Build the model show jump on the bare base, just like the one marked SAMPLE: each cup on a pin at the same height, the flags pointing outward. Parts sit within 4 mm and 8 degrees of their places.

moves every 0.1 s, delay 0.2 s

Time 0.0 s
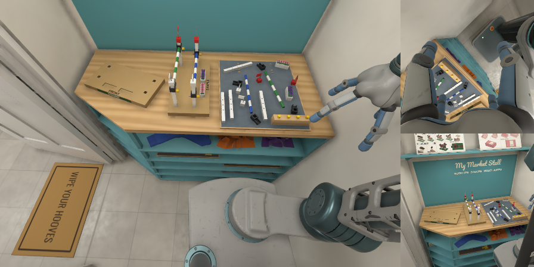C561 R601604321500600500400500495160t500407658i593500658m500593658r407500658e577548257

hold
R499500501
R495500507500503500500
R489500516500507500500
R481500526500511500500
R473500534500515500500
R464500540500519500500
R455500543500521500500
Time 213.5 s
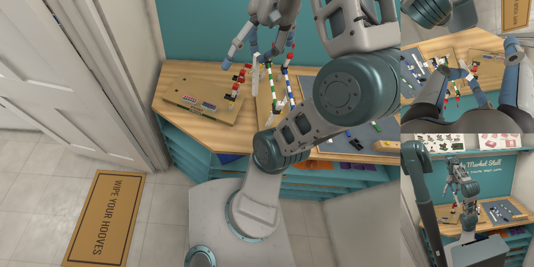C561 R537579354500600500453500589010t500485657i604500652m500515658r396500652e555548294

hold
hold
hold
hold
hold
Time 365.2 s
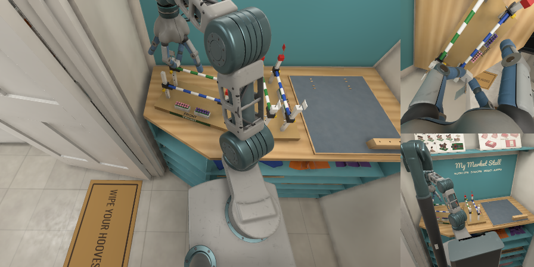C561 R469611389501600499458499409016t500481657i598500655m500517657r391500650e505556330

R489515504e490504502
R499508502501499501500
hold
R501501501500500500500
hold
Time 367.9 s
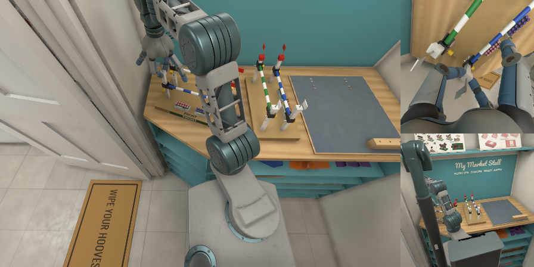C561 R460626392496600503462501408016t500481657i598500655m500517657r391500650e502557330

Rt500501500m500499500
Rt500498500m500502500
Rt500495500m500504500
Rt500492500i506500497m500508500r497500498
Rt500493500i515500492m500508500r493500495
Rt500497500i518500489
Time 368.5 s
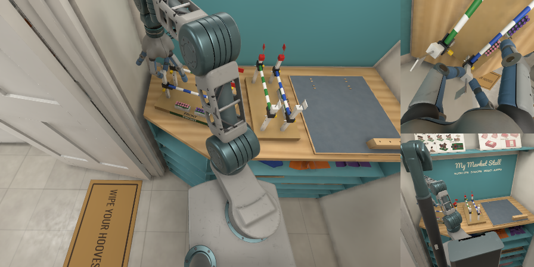C561 R460626392496600503462501408022t500478657i598500655m500520657r391500650e502557330

Ri517500488r494500495
R500498500500498500500i512500490m500501500r494500495
R500493500500493500500i506500495r494500495
R502485499500490500500i505500495r494500495
R507474498500490500500r495500495
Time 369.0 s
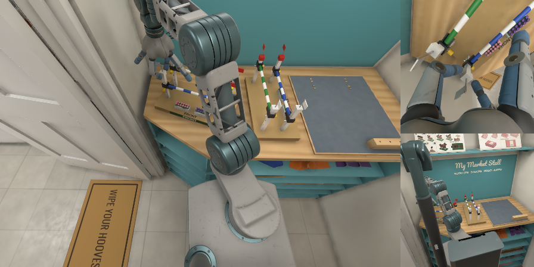C561 R460625392496600503464501407034t500474657i620500642m500527658r382500644e502557330

R519468495500493499500i503500497
R538471490500499499500
R552479485499504498500
R560490482498507498500
R556498483498507498500
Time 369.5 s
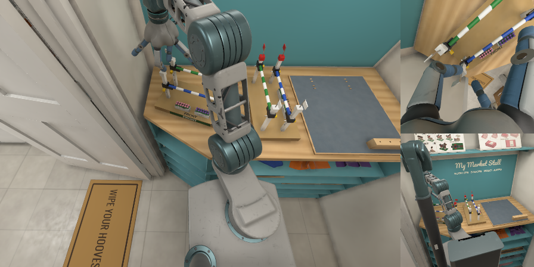C561 R468613390497600503475502403034t500474657i624500638m500527658r377500639e509554327

R549500485498507498500
R537500489498506499500
R523501494499504499500e506498490
R511501497
R503500498
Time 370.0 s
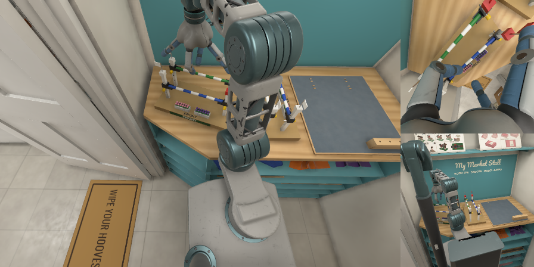C561 R497610381499600500463500407034t500474657i624500638m500527658r376500639e523548314

hold
hold
hold
R503494499t500488501m500511500
R510487497t500477501m500523500
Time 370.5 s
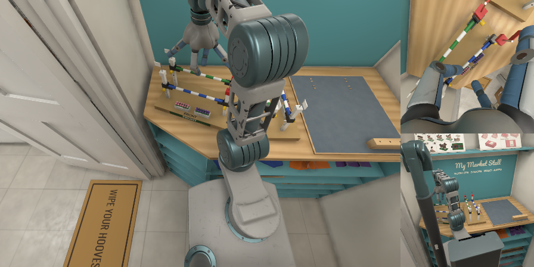C561 R498610381500600500462500407034t500474657i624500638m500527658r376500638e523548313

R525480493500501500500t500469500m500533500
R540477489t500464500m500538500
R552478485500501500500t500462499m500540499
R558481483499501500500t500465499m500533500
R560488481499501500500t500477499
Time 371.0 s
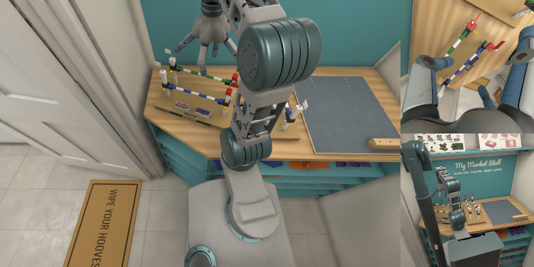C561 R511602377500600501461501408107t500436658i624500638m500562658r376500638e531548307

R562495481499501500500m500514499
R563501481499502499500e516501481
R561506482e513501483
R553508484500501500500e512502487
R544508487500501500500e514502490
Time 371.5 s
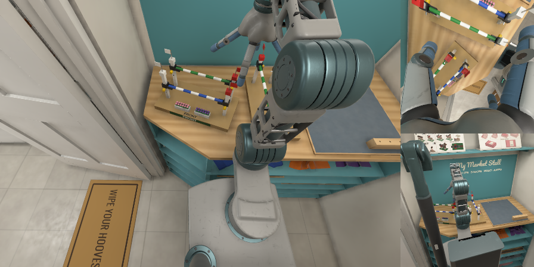C561 R540598368500600500460500409160t500407657i624500638m500592658r376500638e540548298

R529506492e512501494
R515504497e509500497
R505502499
hold
hold
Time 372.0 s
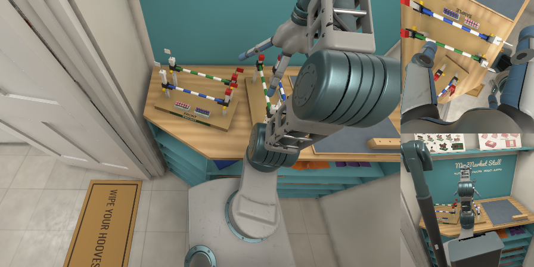C561 R561601362500600500458500409160t500407657i624500638m500594657r376500638e547549293

hold
hold
hold
hold
hold
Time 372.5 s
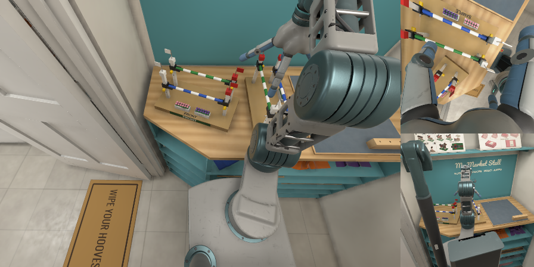C561 R561601362500600500458500409160t500407657i624500638m500594657r376500638e547549293

hold
hold
hold
hold
hold
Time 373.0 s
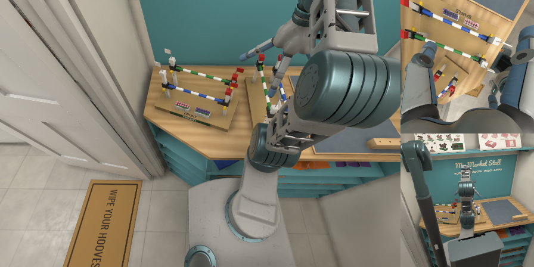C561 R561601362500600500458500409160t500407657i624500638m500594657r376500638e547549293

done
